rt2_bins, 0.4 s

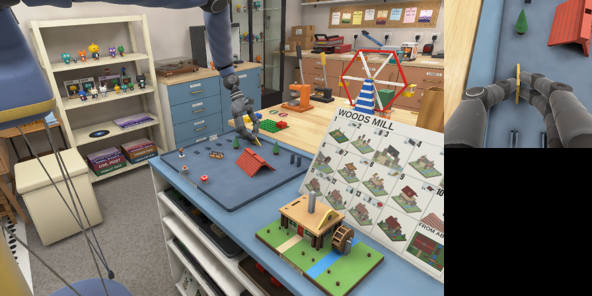R 869 -306 45, -8 -50 -86, -99 16 0, 0, tips 0 -11 176, 15 10 178, -15 10 178. Camera -47 -1036 544, 63 64 -43, 69 -72 -7

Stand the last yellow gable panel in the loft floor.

0 124 124 163 128 128 117 255 128 128 128 128 128 128 128 128 128
